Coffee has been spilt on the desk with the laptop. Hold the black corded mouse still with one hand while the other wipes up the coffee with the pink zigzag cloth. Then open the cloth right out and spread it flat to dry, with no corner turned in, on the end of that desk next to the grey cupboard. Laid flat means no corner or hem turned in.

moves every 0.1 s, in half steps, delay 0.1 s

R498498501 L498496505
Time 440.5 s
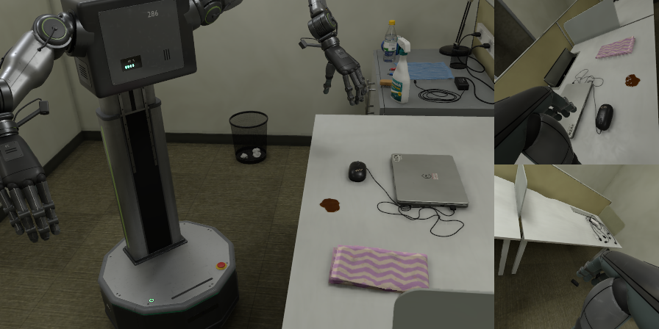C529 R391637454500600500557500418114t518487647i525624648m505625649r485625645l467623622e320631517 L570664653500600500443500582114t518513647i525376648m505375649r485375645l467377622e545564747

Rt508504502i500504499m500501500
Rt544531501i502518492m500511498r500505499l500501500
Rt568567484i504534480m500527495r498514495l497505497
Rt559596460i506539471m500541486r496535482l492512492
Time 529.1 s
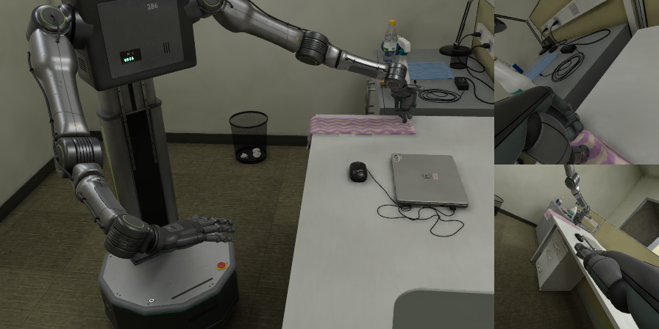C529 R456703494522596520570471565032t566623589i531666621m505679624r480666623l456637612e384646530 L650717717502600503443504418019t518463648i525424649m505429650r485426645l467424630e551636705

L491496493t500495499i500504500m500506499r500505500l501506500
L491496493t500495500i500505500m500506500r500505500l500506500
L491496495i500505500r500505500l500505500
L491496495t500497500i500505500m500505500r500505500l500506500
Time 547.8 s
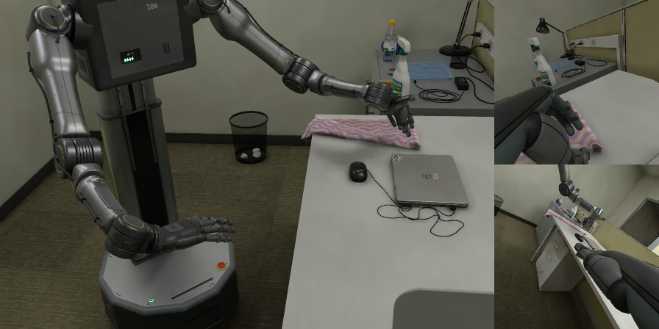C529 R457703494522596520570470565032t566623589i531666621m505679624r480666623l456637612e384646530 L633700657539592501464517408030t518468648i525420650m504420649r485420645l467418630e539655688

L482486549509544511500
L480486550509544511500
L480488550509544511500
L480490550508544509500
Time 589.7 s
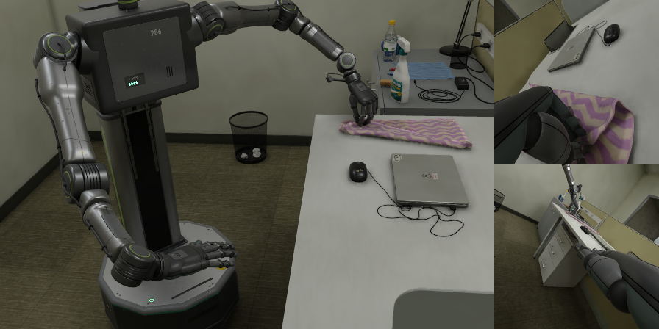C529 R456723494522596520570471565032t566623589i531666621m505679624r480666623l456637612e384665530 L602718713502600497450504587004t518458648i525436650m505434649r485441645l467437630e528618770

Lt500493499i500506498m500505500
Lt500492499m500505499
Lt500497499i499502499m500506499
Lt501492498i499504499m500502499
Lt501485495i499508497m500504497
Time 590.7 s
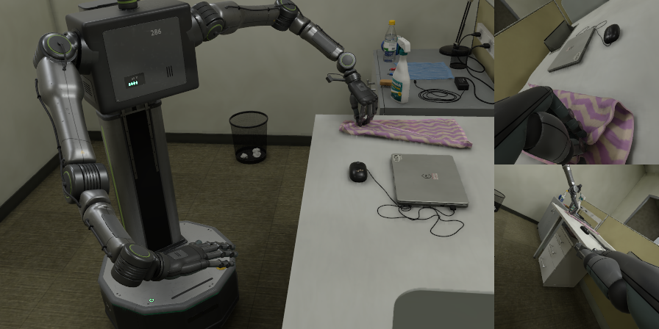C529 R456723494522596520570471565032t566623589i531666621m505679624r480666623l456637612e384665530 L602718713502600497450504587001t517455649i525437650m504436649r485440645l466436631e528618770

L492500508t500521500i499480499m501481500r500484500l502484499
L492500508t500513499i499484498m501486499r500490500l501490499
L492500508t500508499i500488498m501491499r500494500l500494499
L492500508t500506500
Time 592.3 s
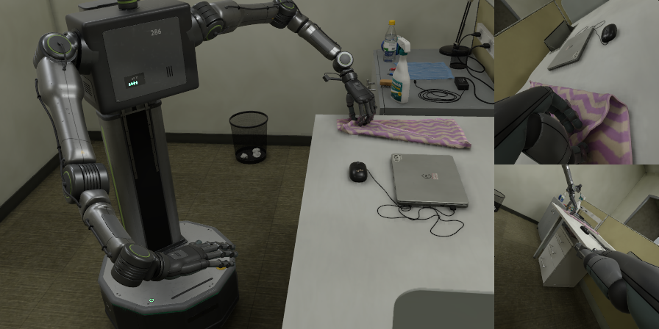C529 R456723494522596520570471565032t566623589i531666621m505679624r480666623l456637612e384665530 L600718718502600496450504587028t518462646i525416649m505415648r485418645l467416630e527616771

Lm500501500l500502500
Lt500502501
Lt500503501
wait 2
L496496502506500504500t500503500m500501500
L498492501509500507500t500505500i500502500m500502500r500498500l500498500
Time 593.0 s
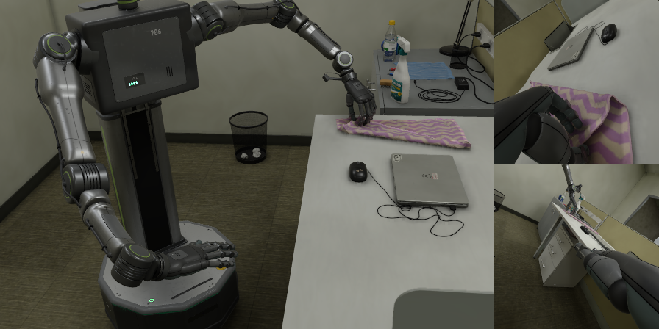C529 R456723494522596520570471565032t566623589i531666621m505679624r480666623l456637612e384665530 L600718718502600496450504587030t518464647i525416649m505415649r485420645l467418630e527615771

Lt500506501m500503501
L498494501505500502500i500503500l500498500
Lm500503500
L496496502502500499500i501502500
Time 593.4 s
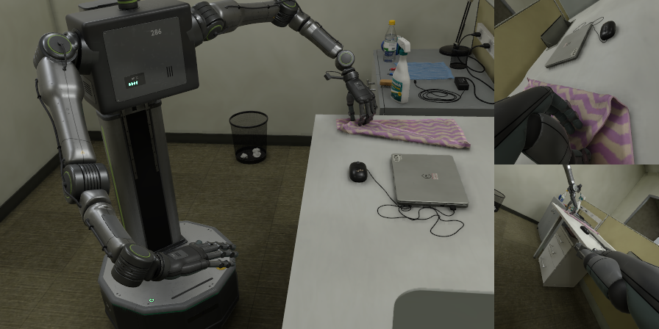C529 R457723494522596520570471565032t566623589i531666621m505679624r480666623l456637612e384665530 L600718718499600500450499587034t518470648i525418649m505417650r485418645l467416630e528614770

hold
hold
hold
L497496499t500495500i500505500m500504500r500504500l500504500
L498496496t500493500i500506500m500505500r500506500l500505500
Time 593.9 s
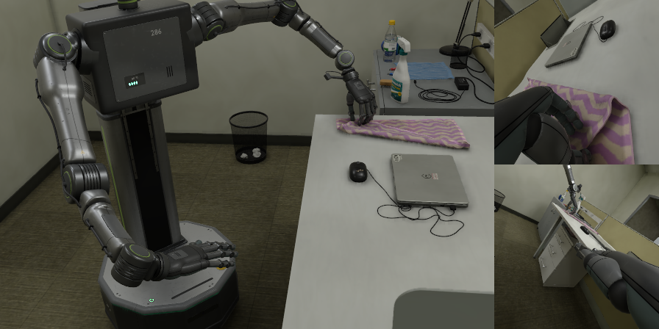C529 R456723494522596520570471565032t566623589i531666621m505679624r480666623l456637612e384666530 L600718718500600501450499587033t518470648i525419649m505419649r485418645l467416630e528614770

L502496495i500506500m500505500r500506500l500505500
L501498493t500494500i500506500m500506500r500506500l501505500
L501498493t500495500i500506500m500505500r500506500l501505500
L501498493t500494500i499507500m500506500r500506500l500505500
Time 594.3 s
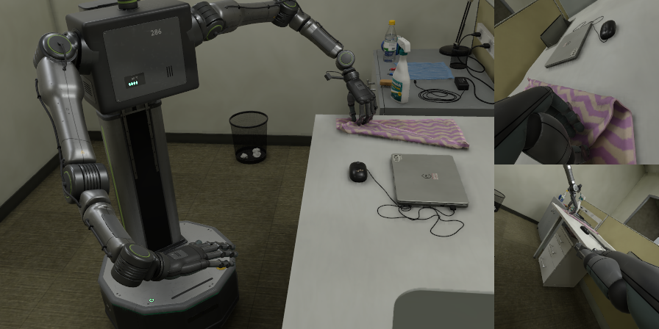C529 R456723494522596520570471565032t566623589i531666621m505679624r480666623l456637612e384665530 L600718717499600501450499587020t518463648i526426650m505425649r485425645l467422630e528614770

L502496495t500494500i499507500m500506500r500506500l500505500
L502496495t500494499i500507499m500506499r500506500l500505500
L502498495t500494499i500508499m500506499r500506499l500505500
L502498495t500495500i500507500m500506500r500506499l500505500
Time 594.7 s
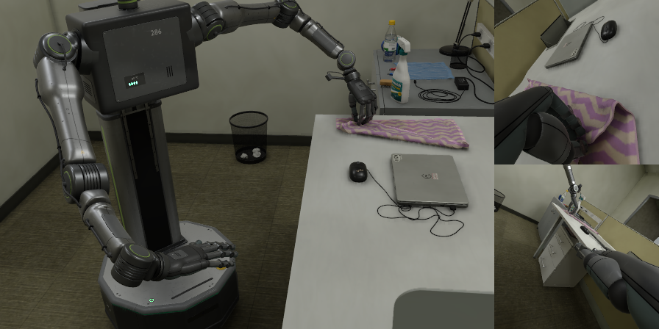C529 R456723494522596520570471565032t566623589i531666621m505679624r480666623l456637612e384665530 L601717716500600501450499587005t518456648i525434650m505432649r485433645l467428630e529615770

L501498493i500506500r500506500l500505500
L501496493t500494500i500506499m500505500r500505500l500505500
Lt500497498i500506498m500506499r500504500l500505500
Lt500491497m500502499l500505500
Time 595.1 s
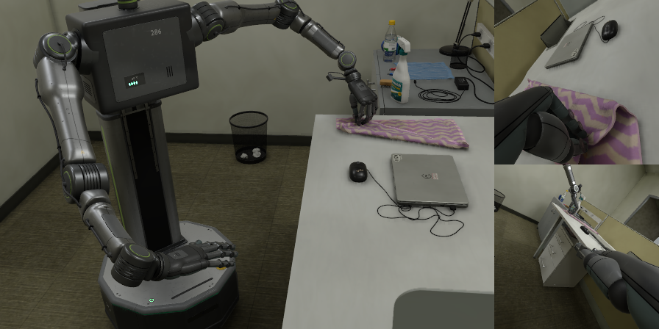C529 R456723494522596520570471565032t566623589i531666621m505679624r480666623l456637612e384665530 L601718715500600501450499587000t518456650i525438650m505438650r485440645l467435630e529616769

Lt501483495i499509497m500503498
Lt502475492i498512495m500504497
Lt502474491i498514495
hold
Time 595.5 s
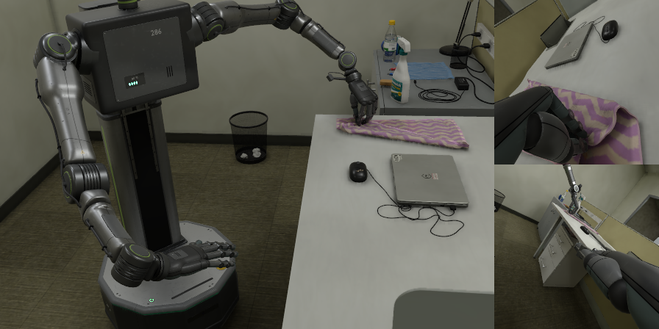C529 R456723494522596520570471565032t566623589i531666621m505679624r480666623l456637612e384665530 L602718714500600501450499587000t518455649i525438650m504439649r485443645l467440630e529616769

hold
L497484499m501505498
L495470498
L494454496
L493446494
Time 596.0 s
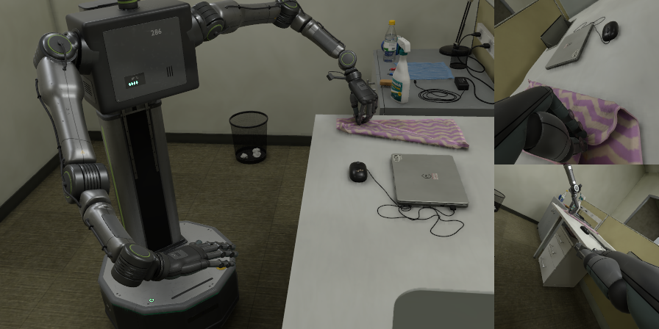C529 R456723494522596520570471565032t566623589i531666621m505679624r480666623l456637612e384665530 L602716714500600501450499587000t518455649i526438650m505439649r485443645l467440630e530614769

L493448494
L494456496
L495470498
hold
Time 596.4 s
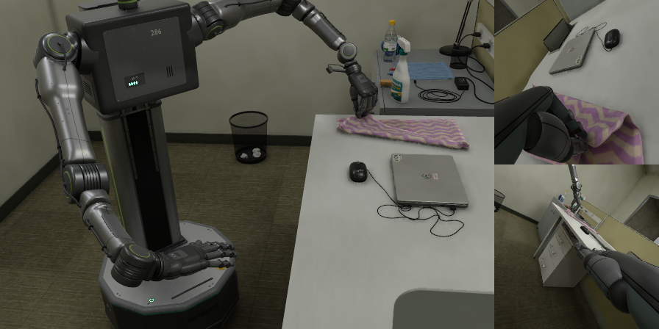C529 R456723494522596520570471565032t566623589i531666621m505679624r480666623l456637612e384665530 L601708713500600501450499587000t518455649i526438650m505439649r485443645l467440630e532601767

hold
hold
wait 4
L495494502
hold
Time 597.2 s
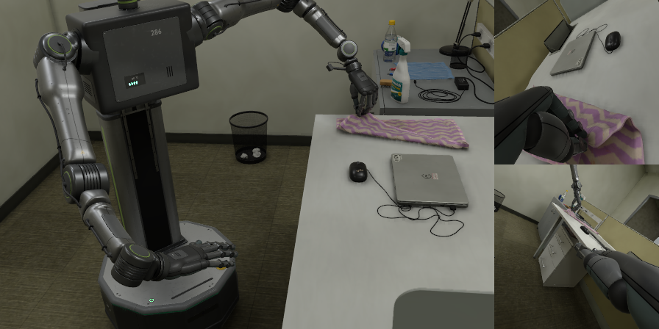C529 R456723494522596520570471565032t566623589i531666621m505679624r480666623l456637612e384666530 L601707713500600501450499587000t518455649i526438650m505439649r485443645l467440630e533598766

hold
hold
hold
L494488496500506500500
L491480489503512501500
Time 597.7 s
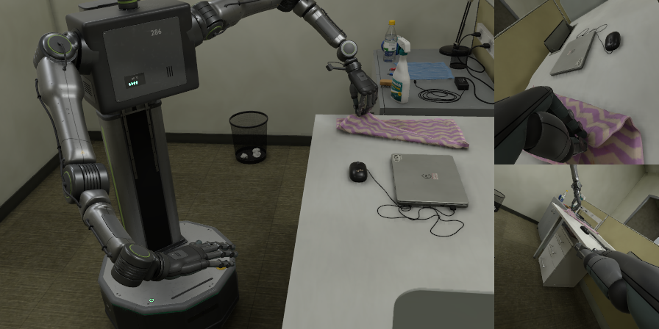C529 R456723494522596520570471565032t566623589i531666621m505679624r480666623l456637612e384666530 L601706713500600501450499587000t518455649i526438650m505439649r485443645l467440630e533598766

L486468478503522501500
L480458469503532501500
L476450460503540503500
L474448455505544502500
